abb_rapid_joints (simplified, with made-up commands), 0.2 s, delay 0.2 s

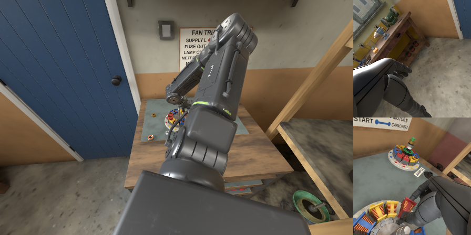R joints 21 123 -71 117 71 -67 169, 155 -635 940, 12 -22 -97, -86 -51 1, 14, tips 13 21 104, 13 58 105, 5 37 53, -9 35 47, -18 34 43. L joints -30 128 25 121 78 -44 66, 504 262 1066, 0 0 -100, -100 0 0, 81, tips 13 10 103, 18 -89 104, 3 -90 105, -11 -90 102, -24 -88 86. Torso joints 731. Base. Head -75 43. Camera 73 -81 1406, 19 -71 -68, -97 -26 0
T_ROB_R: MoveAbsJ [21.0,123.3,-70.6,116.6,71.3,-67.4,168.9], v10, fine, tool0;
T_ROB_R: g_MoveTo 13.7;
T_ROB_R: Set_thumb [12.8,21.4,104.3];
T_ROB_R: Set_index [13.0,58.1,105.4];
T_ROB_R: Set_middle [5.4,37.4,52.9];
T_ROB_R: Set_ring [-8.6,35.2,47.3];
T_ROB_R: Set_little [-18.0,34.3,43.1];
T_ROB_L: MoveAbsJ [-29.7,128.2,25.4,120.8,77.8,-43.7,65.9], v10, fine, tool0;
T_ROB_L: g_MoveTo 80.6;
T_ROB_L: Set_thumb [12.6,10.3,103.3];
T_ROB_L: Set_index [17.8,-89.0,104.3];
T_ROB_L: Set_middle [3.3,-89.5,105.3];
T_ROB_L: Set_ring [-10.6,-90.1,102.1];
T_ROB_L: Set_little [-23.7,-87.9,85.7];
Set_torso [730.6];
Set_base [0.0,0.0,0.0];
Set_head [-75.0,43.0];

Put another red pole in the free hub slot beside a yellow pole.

T_ROB_R: MoveAbsJ [20.6,121.7,-71.1,116.1,70.2,-67.2,170.1], v40, fine, tool0;
T_ROB_R: g_MoveTo 0.0;
T_ROB_R: Set_thumb [13.6,30.2,102.3];
T_ROB_R: Set_index [14.0,49.2,103.4];
T_ROB_R: Set_middle [5.4,37.4,52.8];
T_ROB_R: Set_ring [-8.8,35.3,47.1];
T_ROB_R: Set_little [-17.4,33.8,43.4];
